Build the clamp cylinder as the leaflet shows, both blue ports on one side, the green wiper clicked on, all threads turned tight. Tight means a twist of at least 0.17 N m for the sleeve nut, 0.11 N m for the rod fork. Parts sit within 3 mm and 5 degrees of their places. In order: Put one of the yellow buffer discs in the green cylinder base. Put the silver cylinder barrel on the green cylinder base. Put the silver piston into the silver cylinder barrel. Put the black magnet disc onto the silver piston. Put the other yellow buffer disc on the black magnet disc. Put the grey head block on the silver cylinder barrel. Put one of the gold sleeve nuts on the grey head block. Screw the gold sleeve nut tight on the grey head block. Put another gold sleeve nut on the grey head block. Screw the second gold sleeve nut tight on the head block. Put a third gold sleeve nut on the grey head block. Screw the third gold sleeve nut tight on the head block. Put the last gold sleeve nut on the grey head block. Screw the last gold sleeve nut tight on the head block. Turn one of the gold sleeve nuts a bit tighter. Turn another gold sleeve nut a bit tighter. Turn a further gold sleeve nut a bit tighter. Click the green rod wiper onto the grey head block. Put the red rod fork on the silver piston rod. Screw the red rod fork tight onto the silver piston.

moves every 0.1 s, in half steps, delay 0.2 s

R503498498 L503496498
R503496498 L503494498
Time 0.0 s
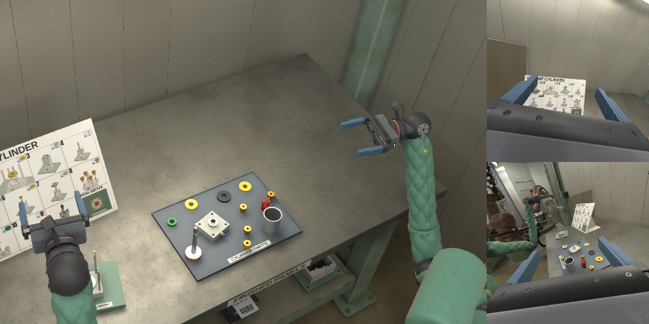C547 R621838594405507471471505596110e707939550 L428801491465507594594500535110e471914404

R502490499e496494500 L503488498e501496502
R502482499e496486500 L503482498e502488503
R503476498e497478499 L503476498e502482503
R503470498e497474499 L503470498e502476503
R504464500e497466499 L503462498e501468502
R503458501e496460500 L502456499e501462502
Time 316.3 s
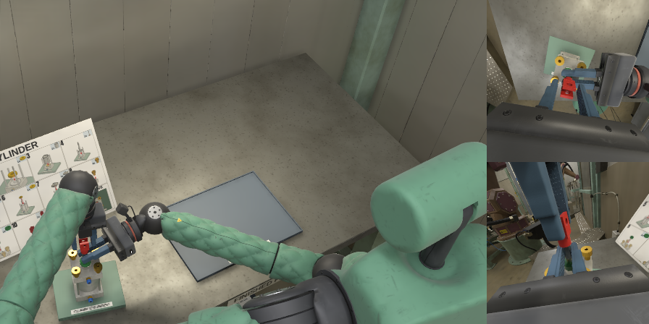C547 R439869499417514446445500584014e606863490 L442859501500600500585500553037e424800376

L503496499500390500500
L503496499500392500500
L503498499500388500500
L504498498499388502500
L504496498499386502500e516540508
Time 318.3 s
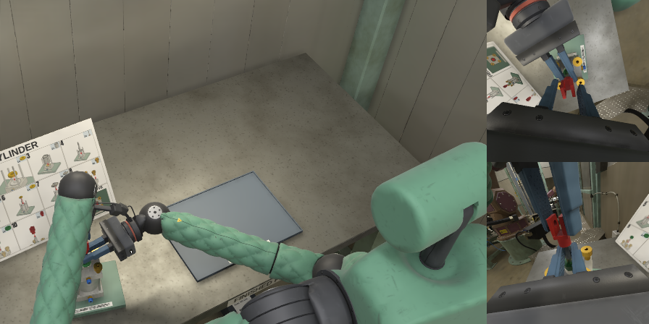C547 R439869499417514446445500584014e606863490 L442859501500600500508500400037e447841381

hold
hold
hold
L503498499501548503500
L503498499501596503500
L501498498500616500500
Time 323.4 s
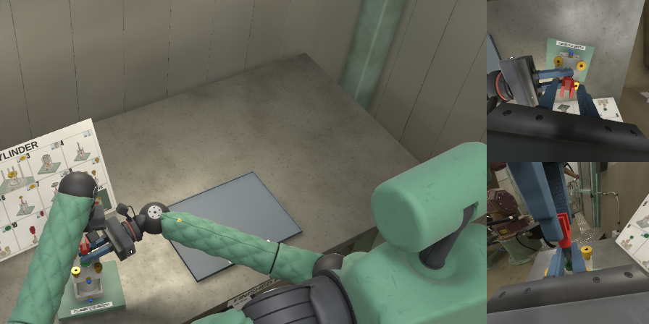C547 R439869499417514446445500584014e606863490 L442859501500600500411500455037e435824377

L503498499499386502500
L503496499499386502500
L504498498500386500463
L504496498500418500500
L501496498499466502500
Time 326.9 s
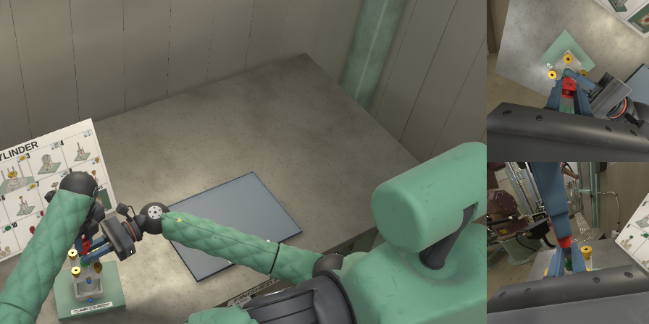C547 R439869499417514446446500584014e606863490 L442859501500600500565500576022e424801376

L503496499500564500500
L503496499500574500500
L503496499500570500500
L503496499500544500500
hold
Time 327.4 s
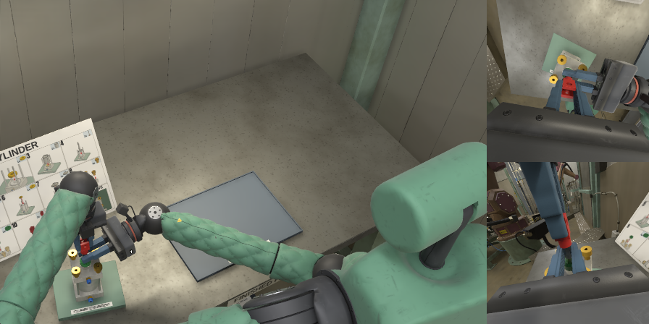C547 R439869499417514446446500584014e606863490 L442859501500600499594500533022e423799377

hold
hold
R504496498500500500520
hold
hold
hold
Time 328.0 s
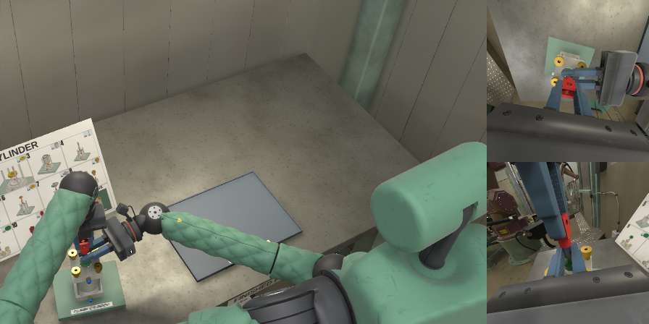C547 R439869499417514446446500584032e607863490 L442859501500600499595500531022e423798377

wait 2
L503496499502502501515
hold
L501496498500500500500
L502498497
R506494502 L504492498
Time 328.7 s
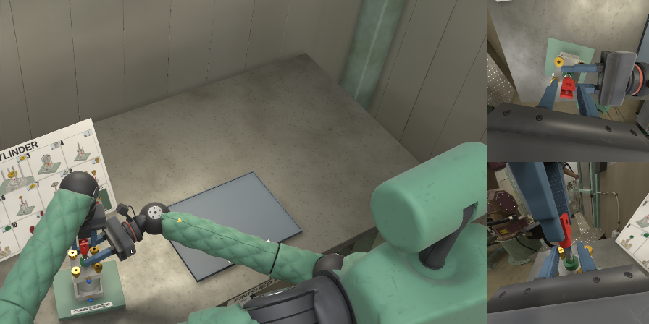C547 R439869499417514446446500584034e606863490 L442859501500600500595500530037e423798377

R514492507 L504480498
R528486516 L503462499
R546480525 L503444499
R558474536 L503432499
R565472540 L503428499
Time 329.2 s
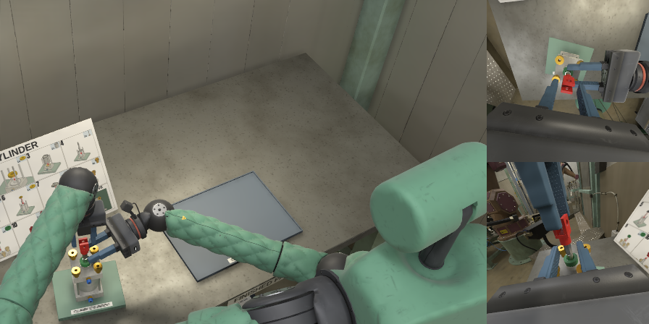C547 R446867504417514446446500584034e611864493 L442851501500600500595500530037e423796377

R563472539 L503438499
R560476537 L501456498
R550478530 L499474497
R535484520 L501488498
R519490508
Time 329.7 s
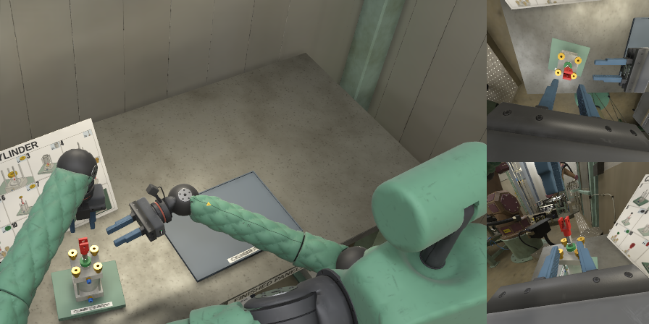C547 R461861513417514446446500584034e625866500 L442839501500600500595500530037e421792377

hold
hold
R503496499 L504496498
hold
hold
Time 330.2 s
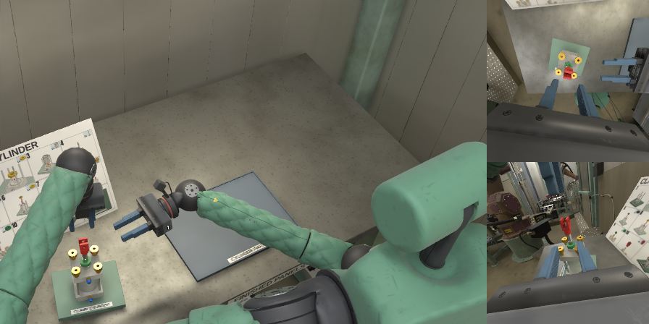C547 R462861514417514446446500584034e627866501 L442839501500600500595500530037e421792377

hold
hold
hold
hold
hold
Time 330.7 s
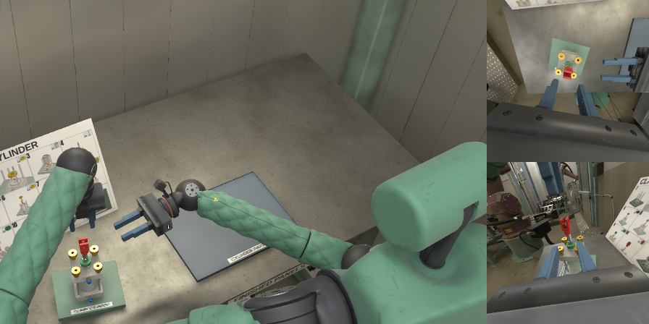C547 R462861514417514446446500584034e627866501 L442839501500600499595500530037e421792377

done
